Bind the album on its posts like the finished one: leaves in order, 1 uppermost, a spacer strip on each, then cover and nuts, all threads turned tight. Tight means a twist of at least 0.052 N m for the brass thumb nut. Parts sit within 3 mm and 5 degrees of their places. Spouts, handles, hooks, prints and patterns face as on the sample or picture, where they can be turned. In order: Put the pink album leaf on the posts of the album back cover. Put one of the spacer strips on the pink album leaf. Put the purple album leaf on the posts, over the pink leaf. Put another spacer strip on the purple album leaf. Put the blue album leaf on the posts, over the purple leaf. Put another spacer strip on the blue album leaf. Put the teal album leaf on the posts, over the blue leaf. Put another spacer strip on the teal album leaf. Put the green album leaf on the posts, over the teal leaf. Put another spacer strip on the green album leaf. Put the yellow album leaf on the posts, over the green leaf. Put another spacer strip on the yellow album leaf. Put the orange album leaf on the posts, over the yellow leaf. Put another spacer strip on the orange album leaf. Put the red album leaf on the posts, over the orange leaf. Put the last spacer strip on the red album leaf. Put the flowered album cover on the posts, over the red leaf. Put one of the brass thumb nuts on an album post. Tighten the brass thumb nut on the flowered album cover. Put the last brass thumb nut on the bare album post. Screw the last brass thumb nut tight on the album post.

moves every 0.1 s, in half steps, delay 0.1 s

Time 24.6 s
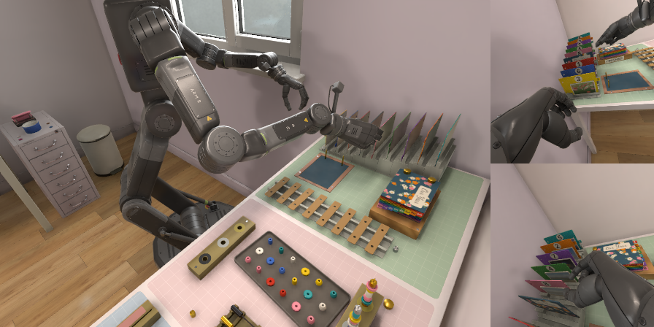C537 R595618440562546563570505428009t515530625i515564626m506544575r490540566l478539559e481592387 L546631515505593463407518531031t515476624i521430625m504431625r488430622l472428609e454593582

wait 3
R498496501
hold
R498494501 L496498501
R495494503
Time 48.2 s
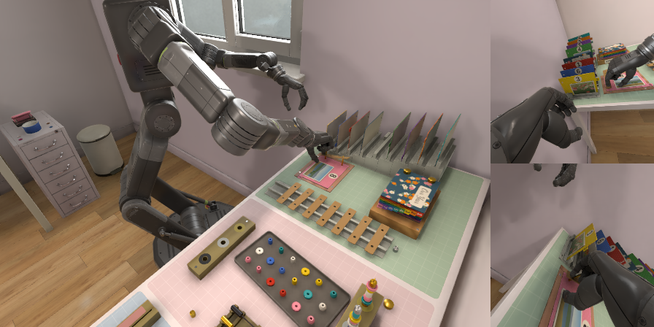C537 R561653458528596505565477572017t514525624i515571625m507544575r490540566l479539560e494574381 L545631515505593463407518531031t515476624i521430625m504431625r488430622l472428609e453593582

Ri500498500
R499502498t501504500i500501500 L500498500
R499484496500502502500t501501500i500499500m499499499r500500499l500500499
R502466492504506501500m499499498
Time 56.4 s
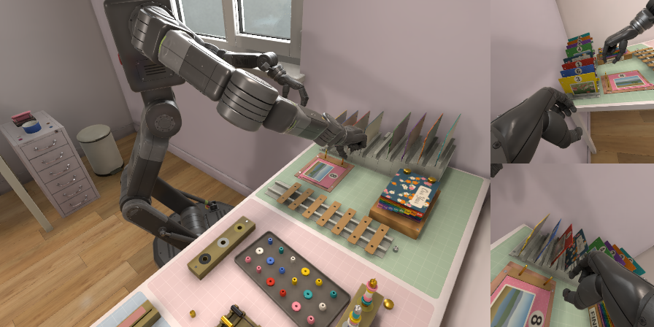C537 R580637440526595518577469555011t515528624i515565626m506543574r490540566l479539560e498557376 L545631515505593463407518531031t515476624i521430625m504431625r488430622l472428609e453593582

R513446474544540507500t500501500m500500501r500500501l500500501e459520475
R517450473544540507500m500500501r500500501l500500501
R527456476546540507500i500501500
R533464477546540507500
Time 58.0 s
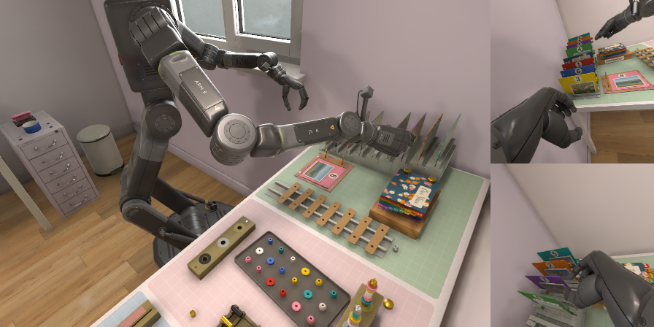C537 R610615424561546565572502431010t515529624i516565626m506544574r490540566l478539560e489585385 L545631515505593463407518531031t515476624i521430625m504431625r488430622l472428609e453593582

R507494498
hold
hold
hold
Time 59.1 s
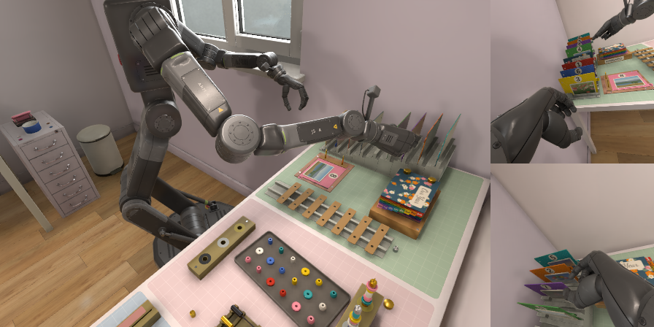C537 R614615426565542564568507427010t515529624i516565626m506544574r490540566l478539560e492587391 L545631515505593463407518531031t515476624i521430625m504431625r488430622l472428609e453593582

R523512524
R517510521
R509504515
hold
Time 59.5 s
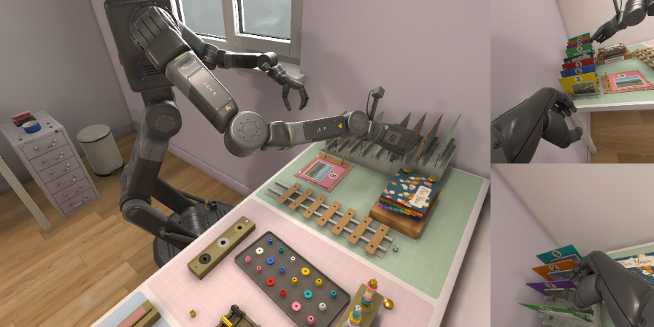C537 R619618430565542563567507426010t515529624i516565626m506544574r490540566l478539560e496589398 L545631515505593463407518531031t515476624i521430625m504431625r488430622l472428609e453593582

R498496500
Rt500502500i500497500
Rt500504500i500494500
Rt500504500
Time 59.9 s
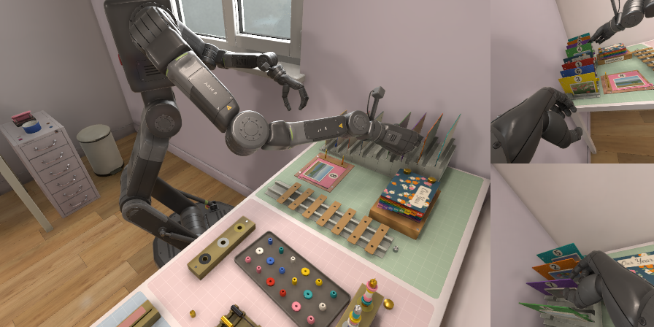C537 R620618431565542563567507426008t515530624i516563626m506544574r490540566l478539560e496589399 L545631515505593463407518531031t515476624i521430625m504431625r488430622l472428609e453593582

Rt500504500i501494500
Rt500504500i501494500
Rt500504500i501494500
Rt499504500i500494499
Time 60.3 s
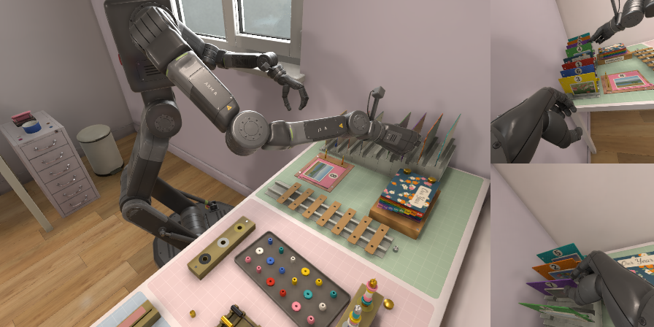C537 R620618431565542563567507426000t515535624i516556626m506544574r490540566l478539560e496589399 L545631515505593463407518531031t515476624i521430625m504431625r488430622l472428609e453593582

Rt499504500
Rt500504500
Rt501502499i501497499
Rt501506497i501492497m500500498r500500498l501500498
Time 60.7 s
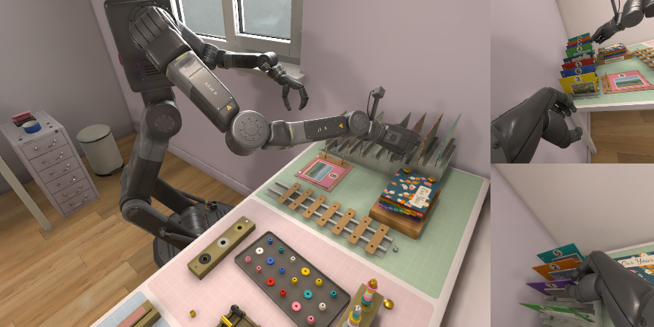C537 R620618431565542563567507426000t515538625i516552626m506544574r490540566l478539560e496589399 L545631515505593463407518531031t515476624i521430625m504431625r488430622l472428609e453593582

Rt501510496i502488496m500500497r500500497l501500497
Ri502489496m500500497r500500497
Rm500500497r500500497l501500497
R498484501t501511497m500500497r500500497
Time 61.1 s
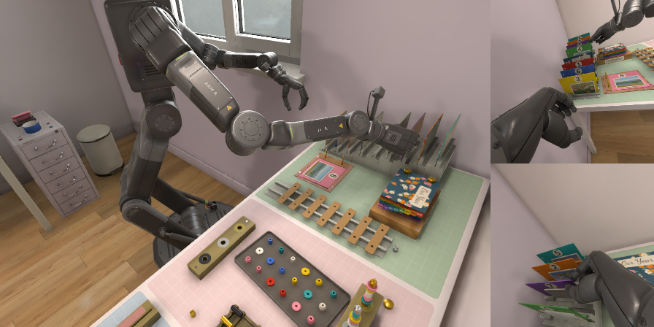C537 R620619431565542563567507426000t515538624i517550625m506544571r490540563l479539557e496589399 L545631515505593463407518531031t515476624i521430625m504431625r488430622l472428609e453593582

R498460501m500500497r500500497l500500498
R493442496m500500497r500500497l500500498
R481438485
R462454463t501510496m500500497r500501497l500501498e472474439
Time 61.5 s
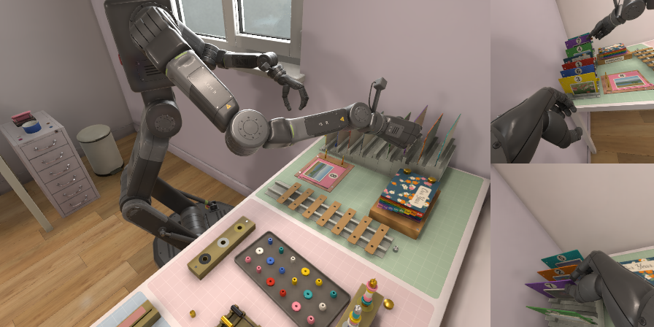C537 R619611430565542563567507426000t515539624i517551625m506544567r490540560l479539554e496587396 L545631515505593463407518531031t515476624i521430625m504431625r488430622l472428609e453593582

R439472439e450472421
R423492421m500500497l500501498e431472412
R418498417
R418498417m500501498r500501499l500501499
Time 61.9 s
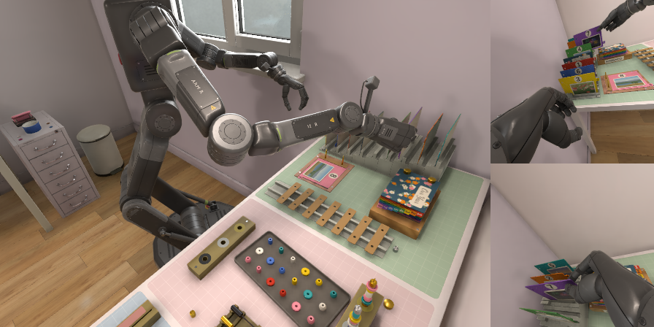C537 R607607417565543563567507426000t515539624i517551625m506544564r490541557l478541552e487582382 L545631514505593463407518531031t515476624i521430625m504431625r488430622l472428609e453593582

R418496417
R419498428505500505500
R423504447513502516500r499501499
R431512478522504528500e475414452
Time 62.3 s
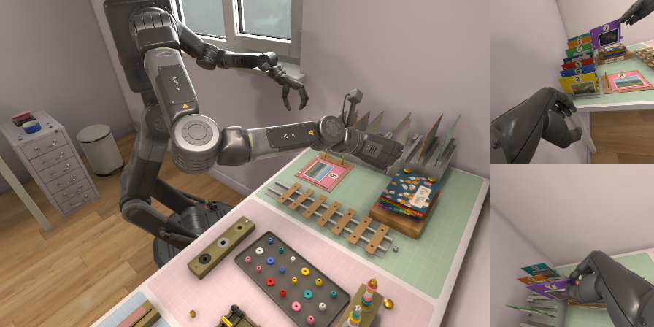C537 R591607401564543563566510426000t515539624i517551625m506545563r490542557l478541551e472574367 L545631515505593463407518531031t515476624i521430625m504431625r488430622l472428609e453593582

R444520509529506540500e505402464
R453526529533506548500
R454528534536508553500
R452528533538508553500
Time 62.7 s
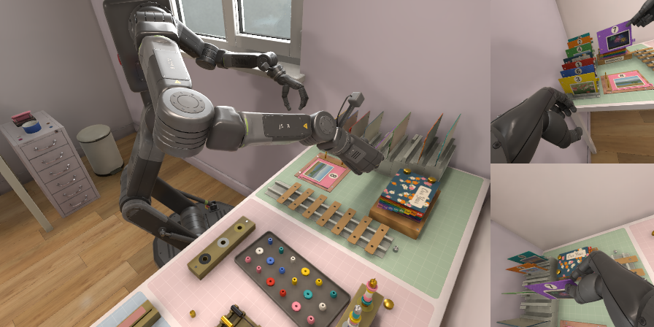C537 R580612403555546570556543429000t515539624i517551625m506545563r490542556l478541551e470557360 L545631515505593463407518531031t515476624i521430625m504431625r488430622l472428609e453593582

R452528533538508553500
R450528535538508553500
R451528537538506553500
R451528539538506553500
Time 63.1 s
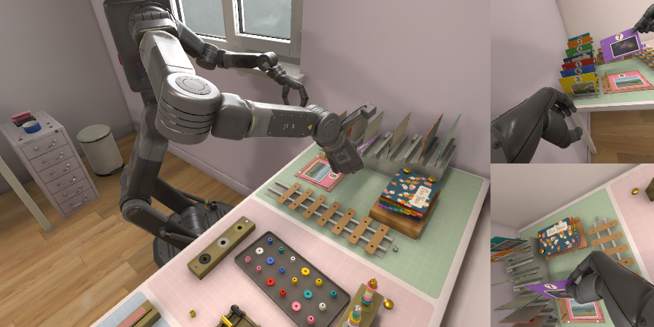C537 R570618410543545579529576441000t515539624i517551625m506545563r490542556l478541551e473550359 L545631515505593463407518531031t515476624i521430625m504431625r488430622l472428609e453593582

R451530539538506553500
R453530538539508551500
R456530534537508549500
R465532530532506543500
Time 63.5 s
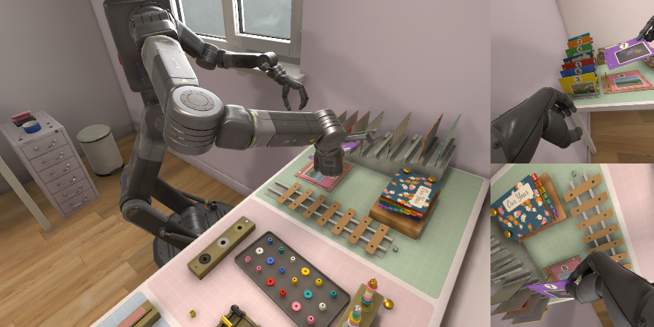C537 R560624417532536588496593464000t515539624i517551625m506545563r490542556l478541551e474557361 L545631515505593463407518531031t515476624i521430625m504431625r488430622l472428609e453593582

R480538528527506538500
R496542526521504530500
R505538522515502522500
R505526514509502513500t502510497r500501500
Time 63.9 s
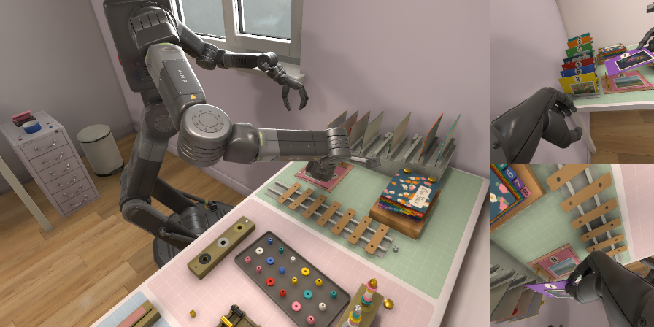C537 R557632423527527592471594481000t515539624i517551625m506545563r490542556l478541551e477569367 L545631515505593463407518531031t515476624i521430625m504431625r488430622l472428609e453593582

R502512507
hold
hold
hold
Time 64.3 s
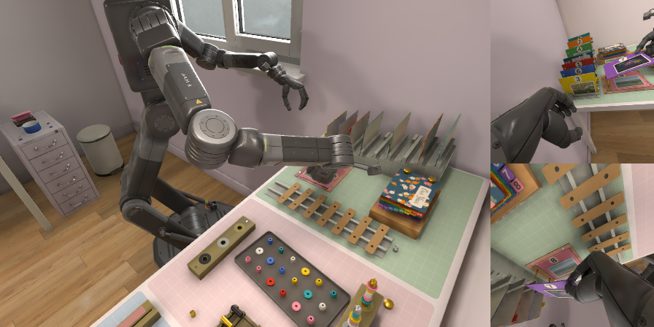C537 R558635424527525593467593484000t516539624i517551625m506545563r490543556l478541551e479574370 L545631515505593463407518531031t515476624i521430625m504431625r488430622l472428609e453593582

hold
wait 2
R499510504501500502500
R501524504505500505500
R500526506
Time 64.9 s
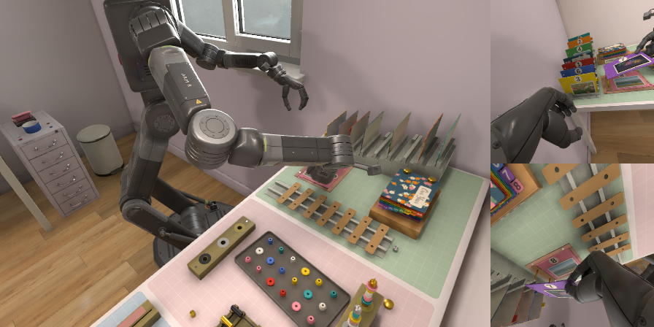C537 R558635424527525593467593484000t516539624i517551625m506545563r490543556l478541551e479574371 L545631515505593463407518531031t515476624i521430625m504431625r488430622l472428609e453593582

R501518504
R500512502
R498512501
R498512501
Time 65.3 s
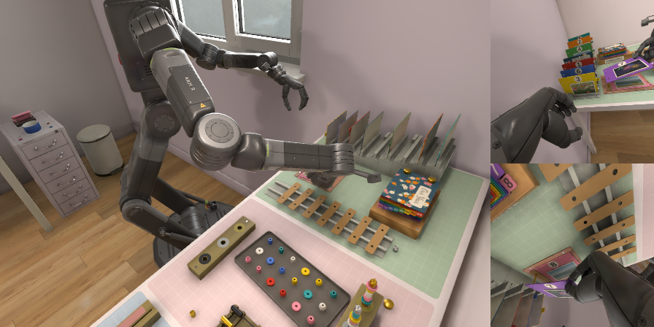C537 R558640425526524593465593486000t516539624i517551625m506545563r490543556l478541551e480578373 L545631515505593463407518531031t515476624i521430625m504431625r488430622l472428609e453593582

R500514502
R500516502498500501500
R500518502495500503500
R501520504494500507500
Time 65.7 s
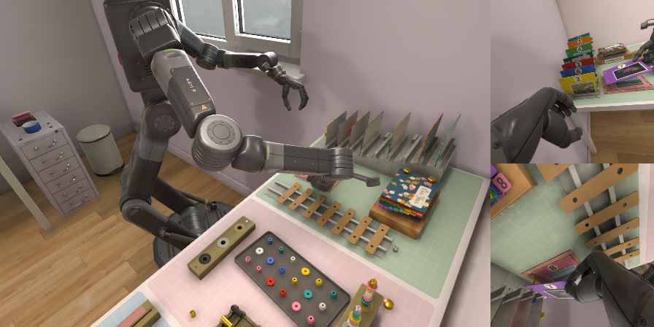C537 R558644425526525593465592486000t516539624i517551625m506545563r490543556l478541551e481579375 L545631515505593463407518531031t515476624i521430625m504431625r488430622l472428609e453593582

R501520504492500506500
R499512504495500505500
hold
R498498501
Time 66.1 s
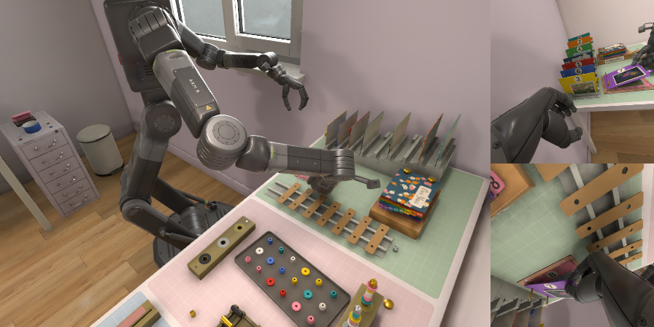C537 R559648425525529592461590482000t516539624i517551625m506545563r490543556l478541551e483581378 L545631515505593463407518531031t515476624i521430625m504431625r488430622l472428609e453593582

hold
hold
Rt501505498i500495498
Rt499500500i500499500
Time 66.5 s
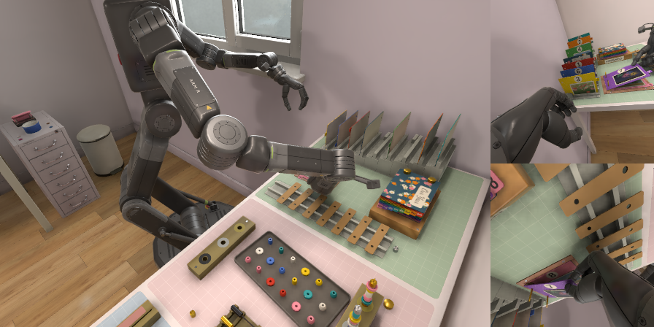C537 R559648425525530592461590482000t516539624i517551625m506545563r490543556l478541551e483581378 L545631515505593463407518531031t515476624i521430625m504431625r488430622l472428609e453593582

R498494501497500503500t500499500i500501500
R496494499495500505500t500498500i500501500
R490494491493500504500t501498500i500502500
R480494481493500504500t501498500i500505500
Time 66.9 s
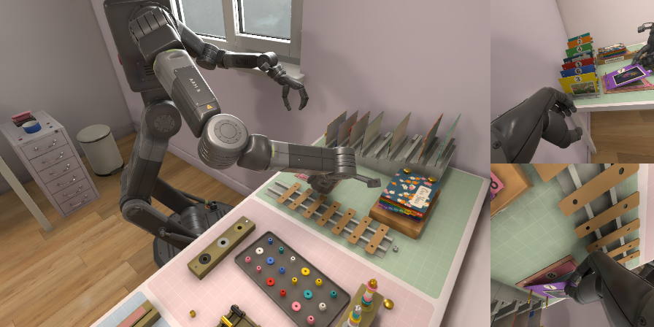C537 R559648425524532591459589480000t515535624i517550625m506545563r490543556l478541551e484580378 L545631515505593463407518531031t515476624i521430625m504431625r488430622l472428609e453593582

R473494475495500505500t500493499i498515499m500499504r500499502l500499501
R472488472494500507500t500492499i498519498m500498507r500497504l501498505
R471474474492500508500t500496500i499511499m500498507r500498506l500499504
R470456472487498511500t500500501i500503501m500500503r500499503
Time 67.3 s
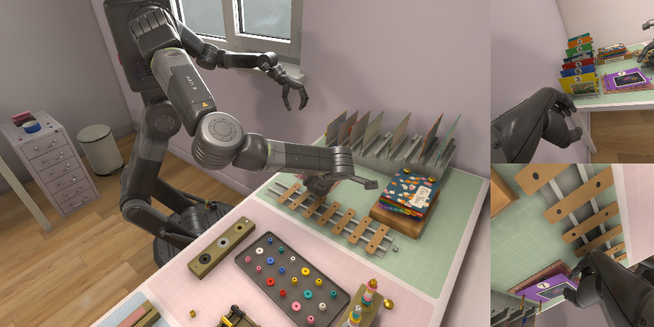C537 R554646420523537590455586476010t515528624i516564624m507543568r490541559l478540554e481577374 L545631515505593463407518531031t515476624i521430625m504431625r488430622l472428609e453593582

R469450476479490509500t500497500i500503501m500500502r500500502l500500502
R469450478474482504500t499496500i499504500m500500502r500500502
R472464489470470496500m500500502
R478480498467460492500t500498500m500500502r500500502l501500502
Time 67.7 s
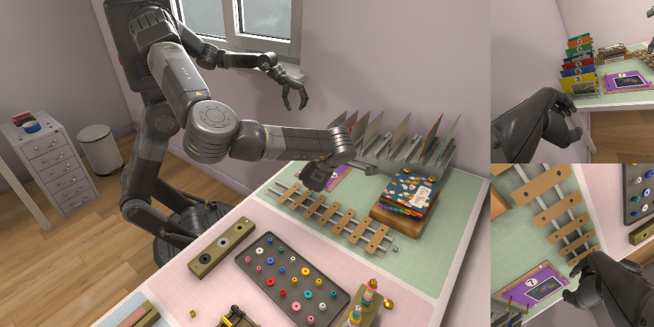C537 R548638414514551585454579460015t515525624i515568625m507543571r490540563l478540557e480568368 L545631515505593463407518531031t515476624i521430625m504431625r488430622l472428609e453593582

R480488505466454489500m500500502r500500502
R478488505464452487500m500501502r500500502
R478488507462452486500r500500502l500500501
R478488507462452486500
